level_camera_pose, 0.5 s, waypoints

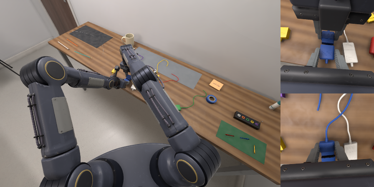R -79 676 620, 0 100 -1, 87 -1 -50, 38. L -108 672 570, 36 69 62, 87 0 -50, 38. Camera 710, 0 82 57, 100 0 0
R480669405500600499587499450038 L473668393536569562587500450038

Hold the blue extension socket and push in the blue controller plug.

R479669403502600498587497450027 L473668393536569562587500450027
